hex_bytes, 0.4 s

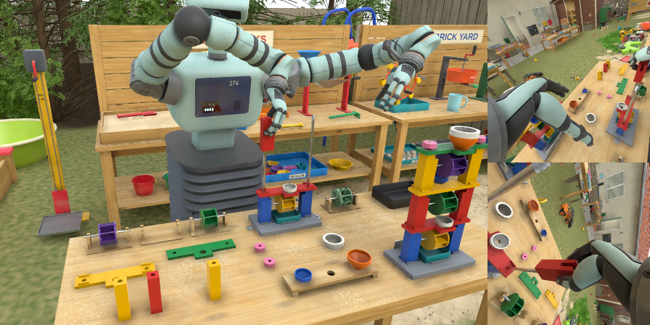R 67 293 983, -44 88 -16, 32 -1 -95, 18, tips 12 23 104, 17 54 105, 4 55 105. L 373 213 999, -49 87 10, 20 0 98, 81, tips 13 10 103, 18 -89 104, 3 -90 105. Base. Camera 594, 0 37 93, 100 -1 0

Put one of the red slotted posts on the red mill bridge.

9D17EBB88800800800F4B81580080B8008008008027F1802800800800800800800000800800800800800800800800800800800800
